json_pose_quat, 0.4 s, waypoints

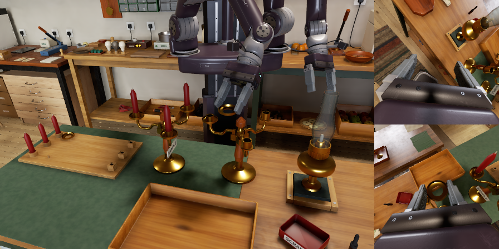R 561 -37 302, 60 -43 -68, -57 -82 2, 51. L 301 314 235, 55 5 -83, 43 -87 23, 94. Base. Camera 1247 -93 633, -87 -8 -49, -6 100 -5
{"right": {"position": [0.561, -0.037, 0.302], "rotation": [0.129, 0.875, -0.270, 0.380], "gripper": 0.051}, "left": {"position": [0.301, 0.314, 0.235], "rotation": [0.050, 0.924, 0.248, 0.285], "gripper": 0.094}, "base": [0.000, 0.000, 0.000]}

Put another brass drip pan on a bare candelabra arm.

{"right": {"position": [0.587, 0.017, 0.248], "rotation": [0.108, 0.887, -0.232, 0.385], "gripper": 0.041}, "left": {"rotation": [0.050, 0.924, 0.248, 0.286]}}
